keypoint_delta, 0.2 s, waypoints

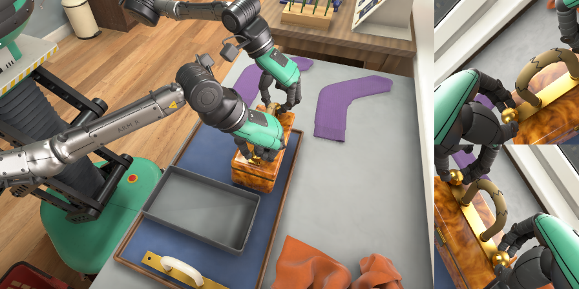R 67 422 318, 0 100 0, 99 0 15, 17, tips 15 32 124, 23 64 125, 6 63 124, -9 40 59, -21 40 54. L 128 424 461, 0 100 0, -90 0 43, 17, tips 14 -31 124, 23 -62 124, 6 -64 124, -10 -40 60, -21 -40 54. Camera 1270, -2 78 63, 100 3 0

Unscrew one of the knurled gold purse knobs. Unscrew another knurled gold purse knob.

R500499499517501498484501507t501514496i499492498m500494498r500500499l500501499 L498499499514501484491501517t503486496i499506499m500508498r500500498l500500499
